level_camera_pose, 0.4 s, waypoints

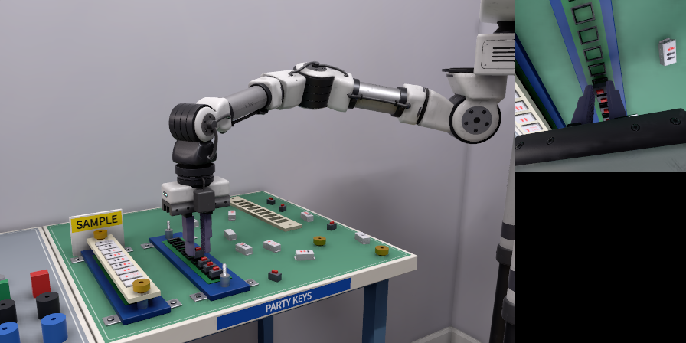R -109 324 817, 0 100 0, 86 0 51, 19. Base. Camera 1186, 0 22 98, 100 1 0
R473581454500600500586500551019 B500500500

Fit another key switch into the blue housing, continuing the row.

R473582455500600499586500551012
